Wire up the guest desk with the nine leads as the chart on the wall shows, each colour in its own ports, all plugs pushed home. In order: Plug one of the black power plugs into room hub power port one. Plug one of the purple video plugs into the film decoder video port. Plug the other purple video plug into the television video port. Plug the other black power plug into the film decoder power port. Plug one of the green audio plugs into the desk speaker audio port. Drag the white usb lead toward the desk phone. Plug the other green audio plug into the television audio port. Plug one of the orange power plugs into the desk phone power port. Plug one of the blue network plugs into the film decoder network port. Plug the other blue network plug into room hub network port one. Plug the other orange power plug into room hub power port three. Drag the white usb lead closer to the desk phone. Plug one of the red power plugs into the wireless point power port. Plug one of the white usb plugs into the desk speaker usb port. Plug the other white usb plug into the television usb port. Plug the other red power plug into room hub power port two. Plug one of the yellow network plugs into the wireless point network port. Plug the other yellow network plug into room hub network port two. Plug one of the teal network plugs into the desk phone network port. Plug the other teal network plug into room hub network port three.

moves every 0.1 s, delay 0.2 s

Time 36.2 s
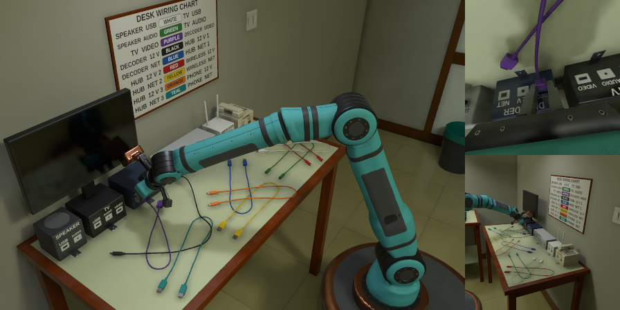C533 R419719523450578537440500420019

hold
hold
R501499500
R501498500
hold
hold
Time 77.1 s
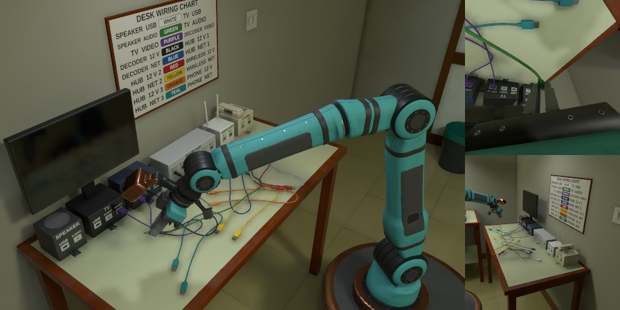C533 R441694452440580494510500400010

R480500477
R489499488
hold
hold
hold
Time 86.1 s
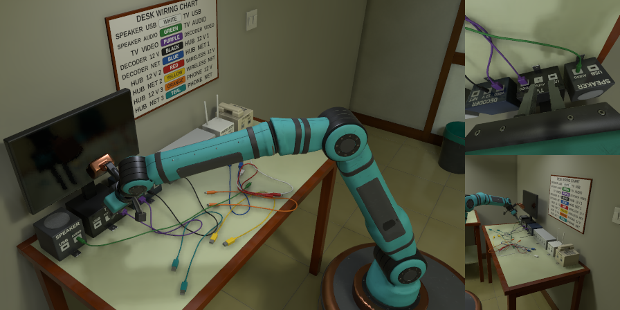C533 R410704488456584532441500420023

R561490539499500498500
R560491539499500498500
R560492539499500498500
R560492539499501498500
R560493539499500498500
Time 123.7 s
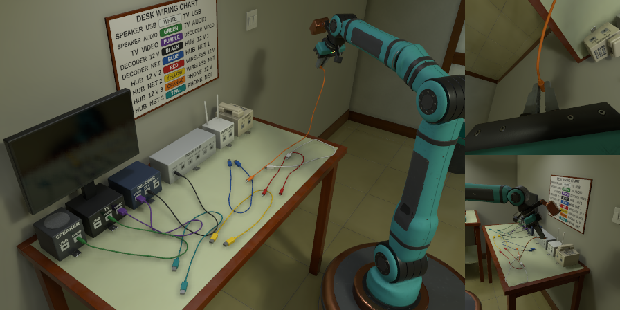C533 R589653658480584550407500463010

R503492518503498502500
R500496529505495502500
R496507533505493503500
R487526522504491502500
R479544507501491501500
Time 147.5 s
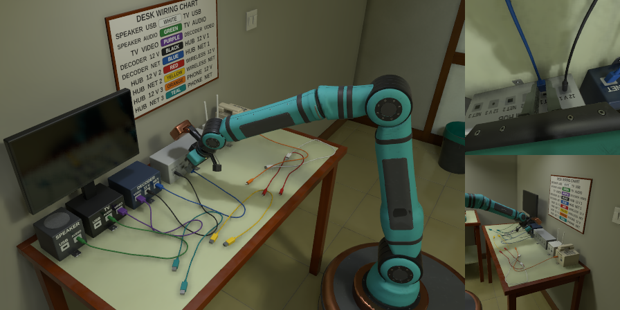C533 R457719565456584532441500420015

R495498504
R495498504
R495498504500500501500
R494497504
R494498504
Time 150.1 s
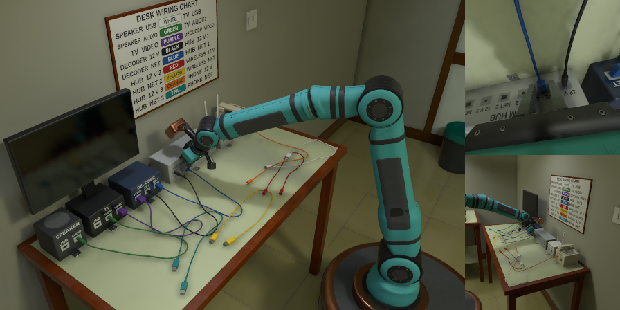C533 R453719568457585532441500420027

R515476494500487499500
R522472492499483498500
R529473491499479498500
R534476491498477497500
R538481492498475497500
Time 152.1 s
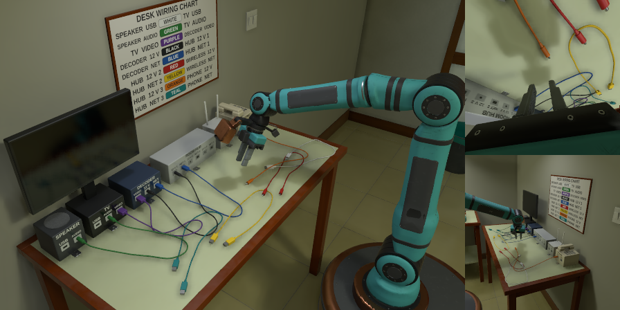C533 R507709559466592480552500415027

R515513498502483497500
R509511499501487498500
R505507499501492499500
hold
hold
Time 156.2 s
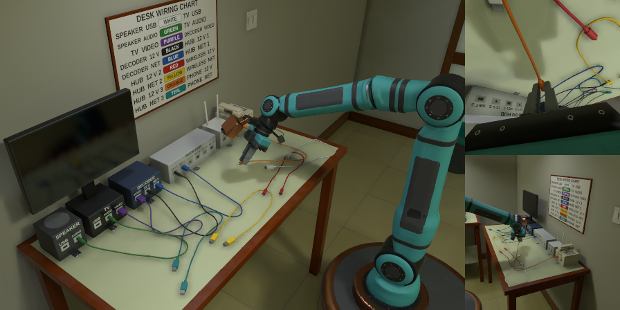C533 R506711565450585482533499406010

R483498518501525501500
R481500519500525500500
R480501520500526500500
R478503521501526500500
R477504521501526500500
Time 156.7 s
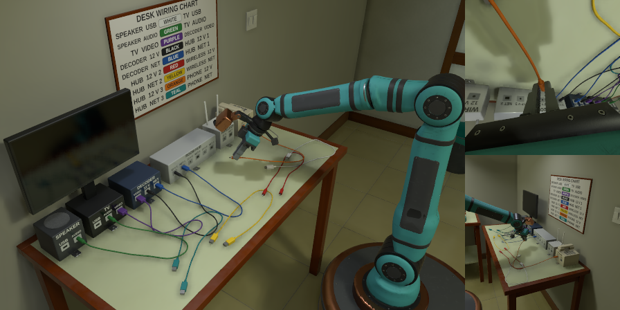C533 R499710573447585501498499400010

R474506523501526501500
R471508525501526501500
R469511526501525501500
R469513526501523500500
R470513523501519500500
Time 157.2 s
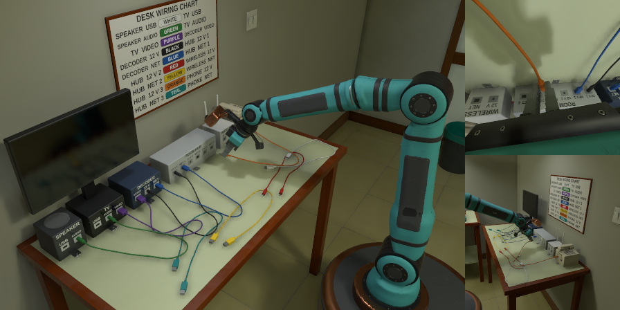C533 R489713583451585520462499407010

R473513520500515500500
R480510515500511500500
R489505509
hold
hold
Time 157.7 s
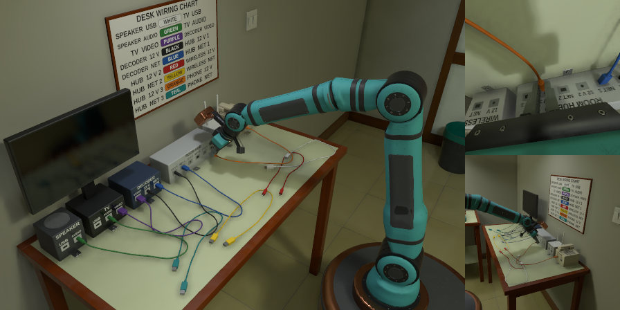C533 R478719591457585530442500419010

hold
hold
hold
hold
hold
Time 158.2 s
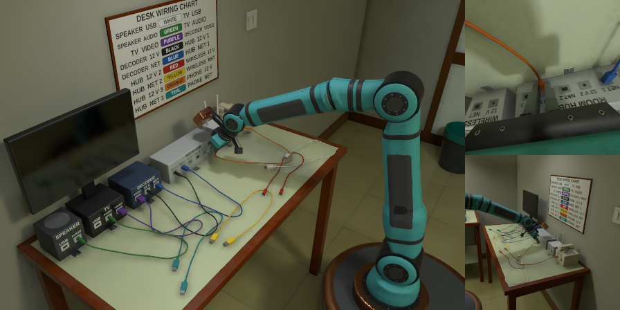C533 R477719592458585531441500420010

R499499500
R497498501
R495498502
R494498503
R494498504
R494499504
R495498504
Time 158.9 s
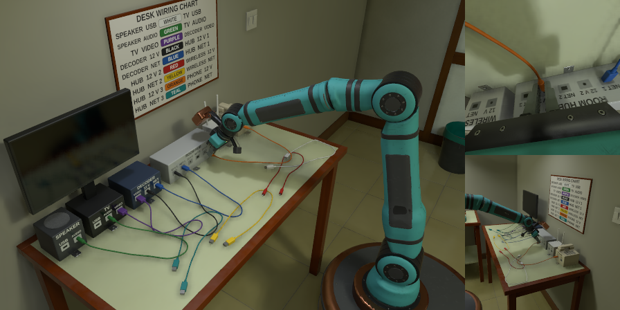C533 R476719593458585531441500420010

R495498504
R494498504
R493498505
R493498505
R493498504
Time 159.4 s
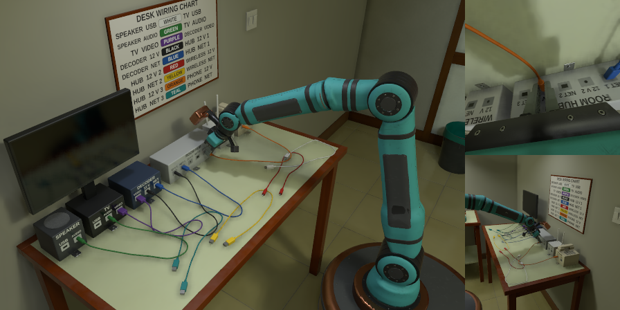C533 R474719594458586531440500420010

hold
R499498500
R500498499
R501498499
hold
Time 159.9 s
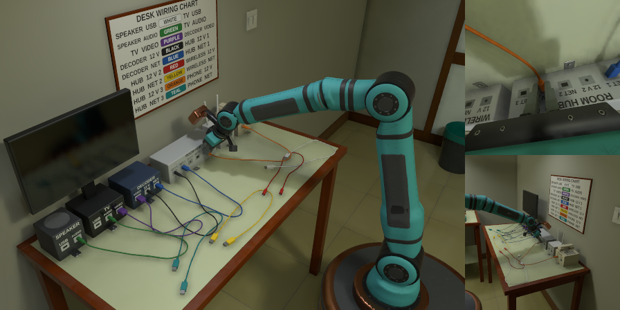C533 R472719595459586531440500420010

hold
R501498499500500500510
hold
hold
hold
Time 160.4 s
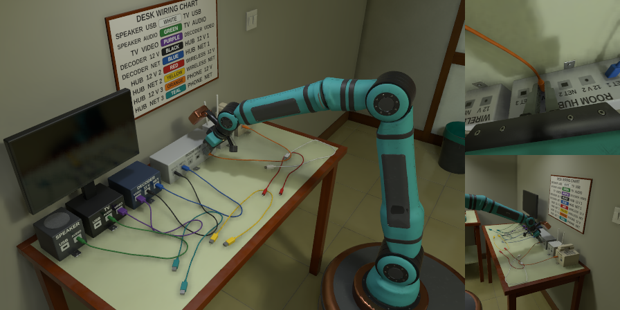C533 R472719595458585531440500420012

R501497499
R504491498500497500500
R509484497500493500500
R519477498499488499500
R529473499499483498500
R541473503499480498500
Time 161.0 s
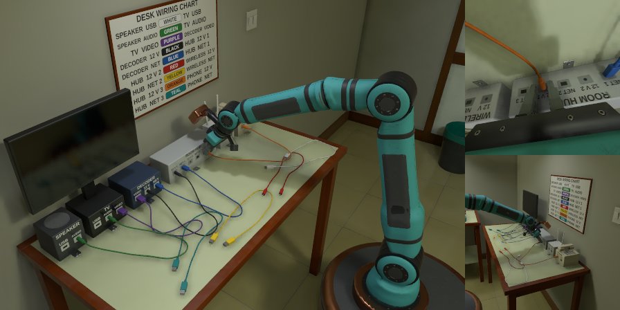C533 R473718594457585530443500418020

R550477506499477497500
R558481510499476497500
R562486512498476497500
R566491514499476497500
R568493516499476497500
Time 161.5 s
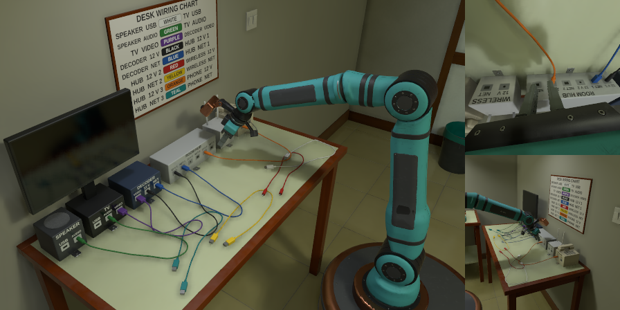C533 R489708596454587517467500406020

R569497517499477497500
R570499518500477496500
R570501518500478496500
R570503519500477496500
R570504519500477496500
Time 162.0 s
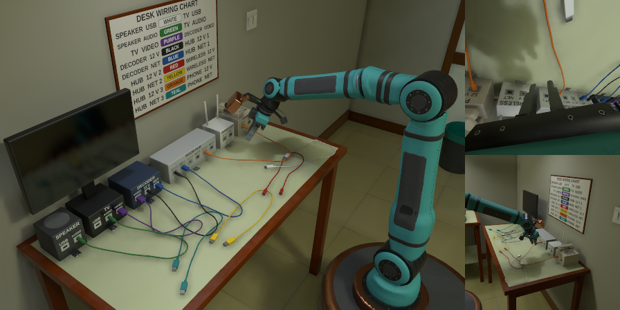C533 R516706603455589500499500400020

R570505519501476496500
R568506519501476496500
R566508518501476495500
R561510517501476495500
R556512515502476495500
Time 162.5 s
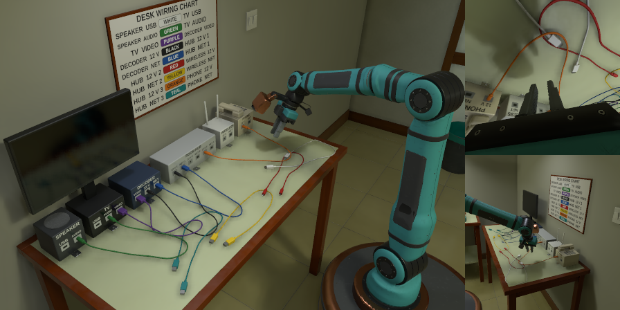C533 R543708610460591488531501405020

R547513512502477496500
R537514510502480496500
R525513507501483497500
R515512504501487497500
R508508501501491498500
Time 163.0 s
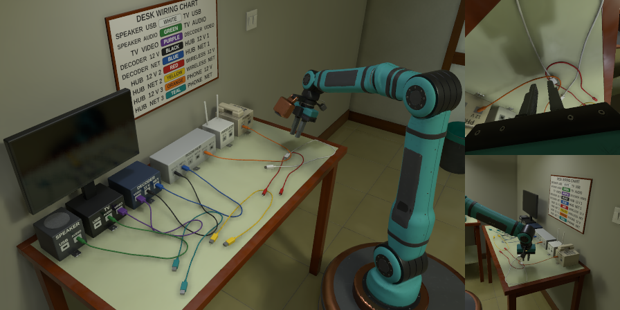C533 R564713616470593479560501420020

R504504500
hold
hold
hold
hold
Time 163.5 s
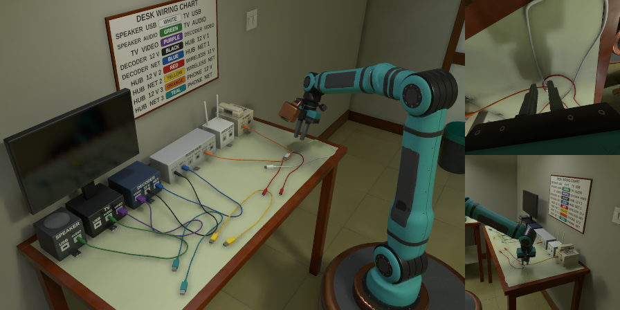C533 R567716617475594476569500428020

hold
R500507500
R500516501
R500525501
R500529501
R500526500
R501521500
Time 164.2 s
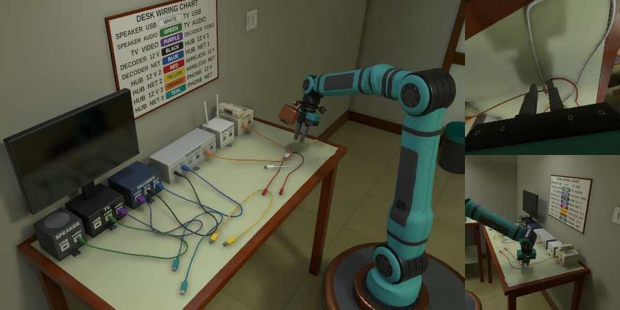C533 R567721618475594476569500428020

R501512499
hold
hold
hold
hold
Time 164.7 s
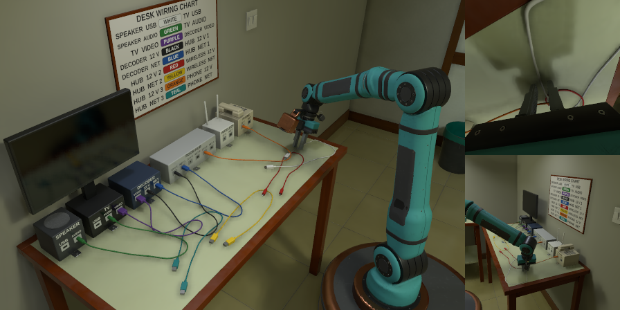C533 R567729618475594476569500428020

R501499500500500500479
hold
hold
hold
R501494500500501500500
R501487503500502500500
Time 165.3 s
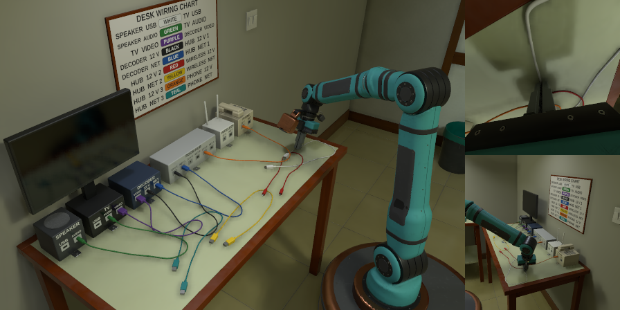C533 R567729618475594476569500428002

R502484512500506500500
R503489526500511500500
R503496540500516500500
R501502550500519501500
R498503553500521501500
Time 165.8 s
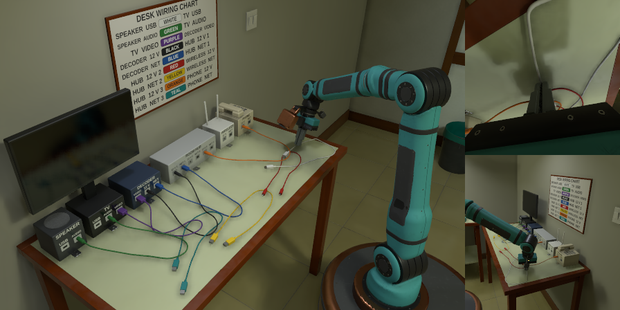C533 R567725621474594477565500424002

R496503552501522500500
R494501545501522500500
R494501534501520500500
R496500523501517500500
R497499515501513500500
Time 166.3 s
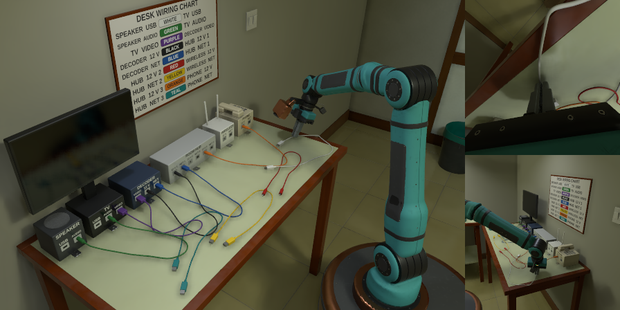C533 R566727642469594485541499409002

R499499509501509500500
hold
hold
hold
hold
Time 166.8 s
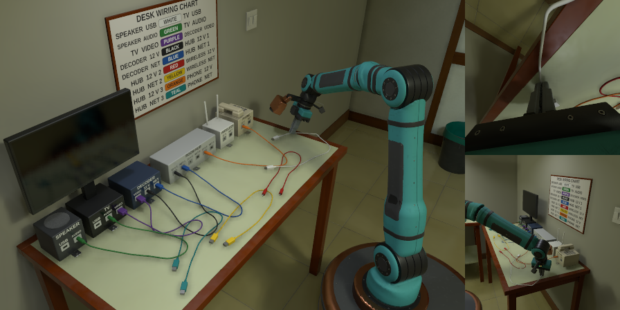C533 R565727648467594491524499403002

hold
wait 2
R501498499500501501520
hold
hold
R500499500500500500500
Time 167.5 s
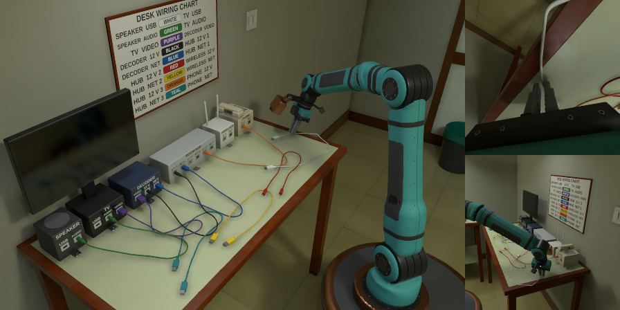C533 R565727649466594492524500403019

R500494498500498500500
R500484496500495500500
R499473488500490500500
R496464475500485500500
R492462461500482500500
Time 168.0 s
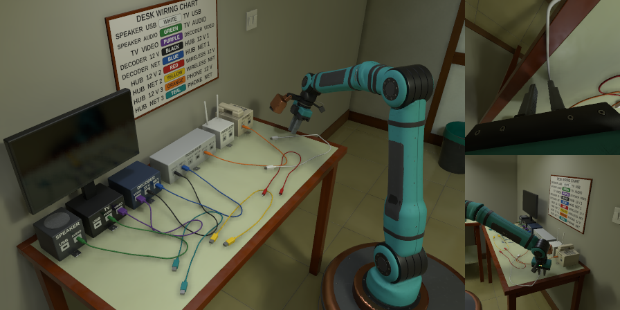C533 R565725648466594491526500403022

R489465447500481500500
R487472438500482500500
R487478432500483500500
R486484429500484500500
R486488428499485500500
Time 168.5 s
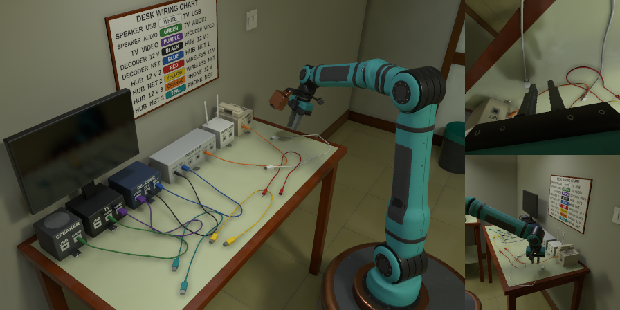C533 R561712630470594484548500412022

R486492427499486500500
R486494427499487500500
R486496427499488500500
R485497427499488501500
R485499427499487501500
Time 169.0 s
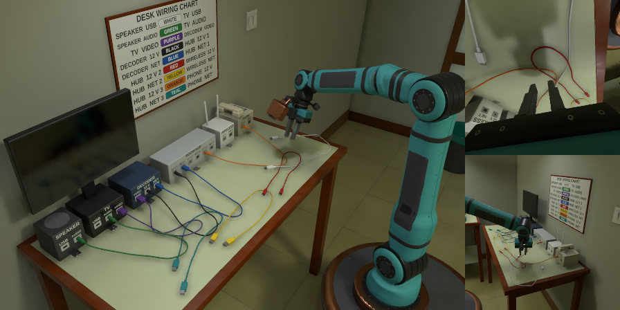C533 R555708602474594478565500424022

R485499427499487501500
R486500427500486500500
R486501427500486500500
R486504427499484500500
R485506428499483500500
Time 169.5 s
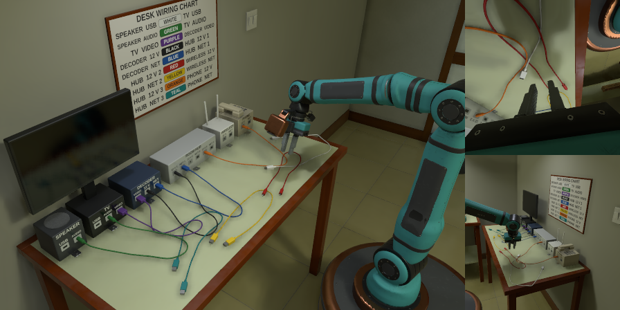C533 R548708573478594474577500437022

R487509433499481500500
R489511443499481501500
R492513457499482501500
R495512473499485501500
R497510485499490500500
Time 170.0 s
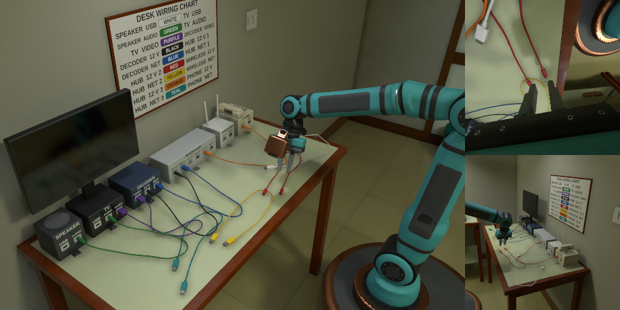C533 R543711547486594469590500457022

R499506494499494500500
hold
hold
R501499499
hold
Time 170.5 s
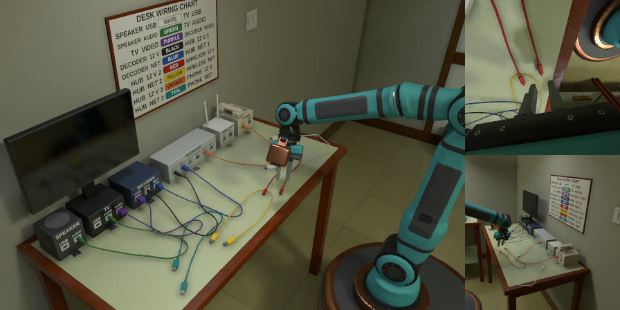C533 R542715542489594467595500468022

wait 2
R501503500497501501500
R500508500494501502500
R500515501490501504500
R500521501487501505500
R501526500487501505500
R501527500489502504500
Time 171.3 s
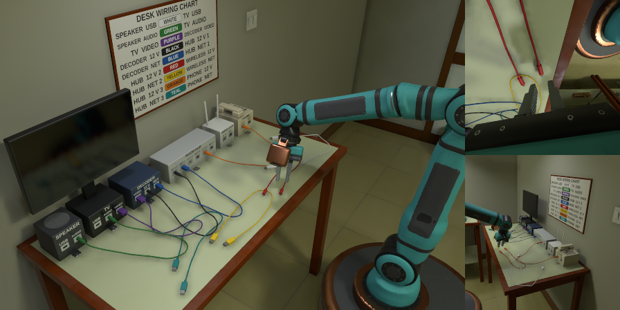C533 R542717542487592462595500468022

R501523500493501503500
R501518500
R501511499
R501505499
hold
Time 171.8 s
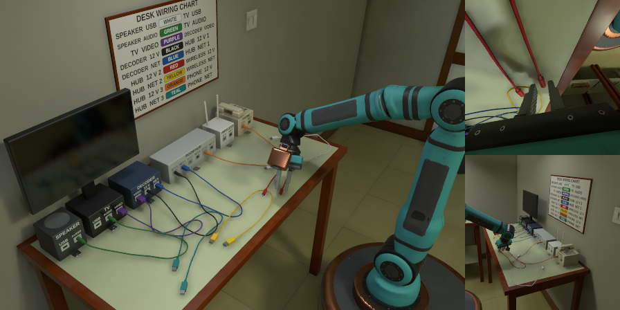C533 R542727542482585450594500466022

hold
hold
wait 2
R501499499500500500478
hold
hold
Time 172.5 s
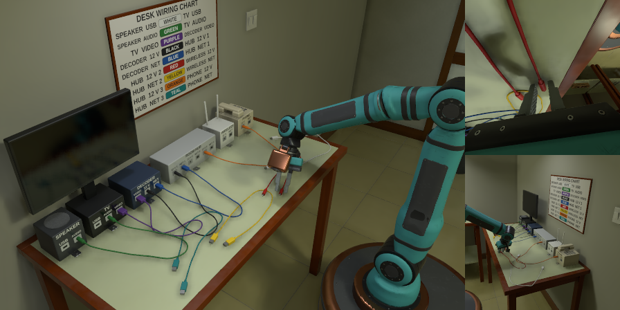C533 R542728542482585450594500466022

hold
R501493500500502500500
R501483501500505500500
R503468503500510500500
R505454507500514500500
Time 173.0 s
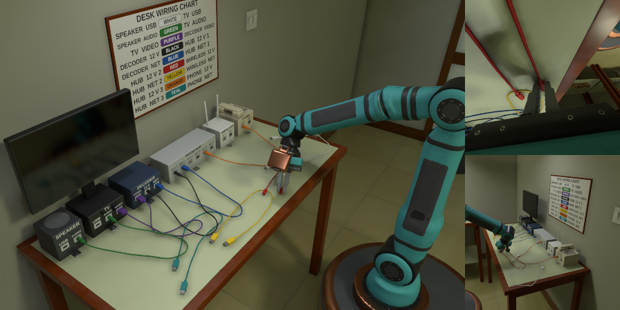C533 R542728542482585450594500466010

R509443513500518500500
R513437520500520500500
R516435527500522501500
R520436533500522501500
R522439538500522501500
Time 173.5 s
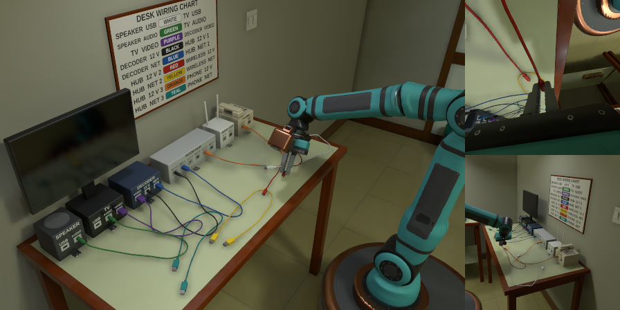C533 R544708547472585455584500446010

R524442542500522500500
R523446548500523500500
R521451554500523500500
R517459561500524500500
R512468568500524500500
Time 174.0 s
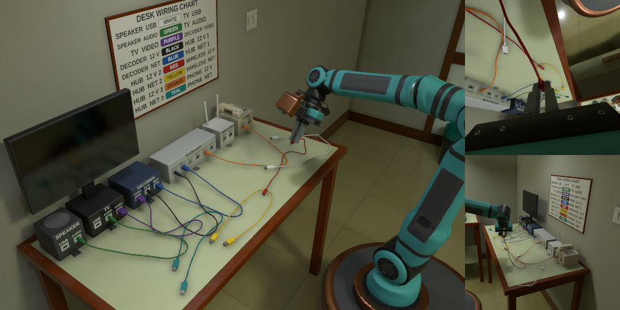C533 R553685564458584465563500423010

R506479573501524500500
R499490576501523500500
R493502576501522499500
R486511575501522499500
R479520570501522499500
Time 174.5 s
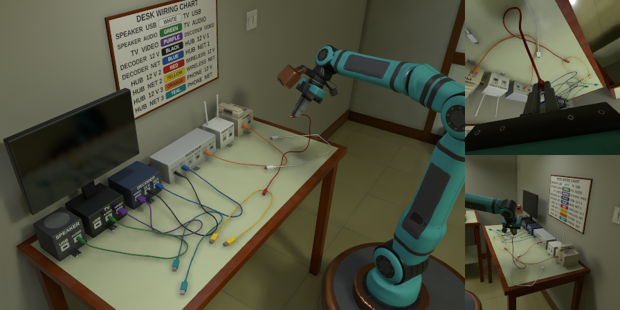C533 R556675591449584480535499406010

R470527562501524500500
R461534547501525500500
R452539530501525500500
R447542512502525500500
R444543495502523500500
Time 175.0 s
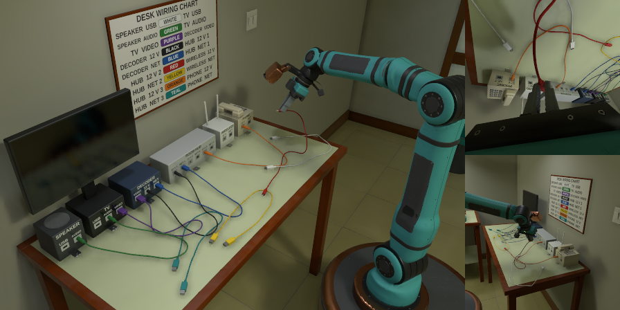C533 R545684616447585497504498400010

R443543485501522501500
R442542482501521501500
R441542485501522501500
R440542490501522500500
R441541497501522500500
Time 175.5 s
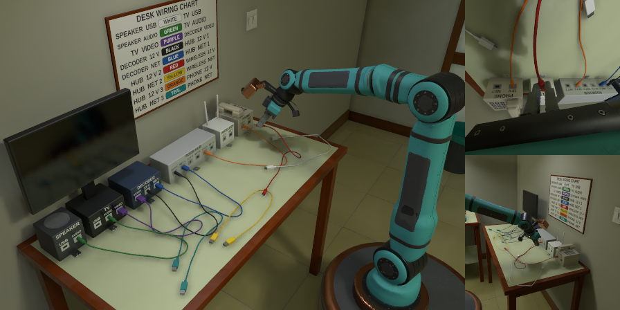C533 R523701615449585514472499404010

R446536505501520501500
R454530510501518501500
R464523512500514501500
R475516510500510501500
R486508506
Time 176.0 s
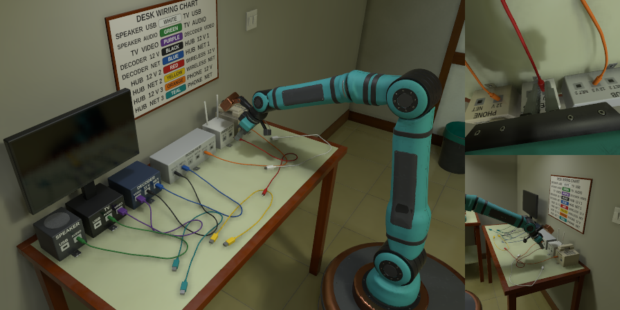C533 R502716616455585528446500416010

hold
hold
R500499499
hold
hold
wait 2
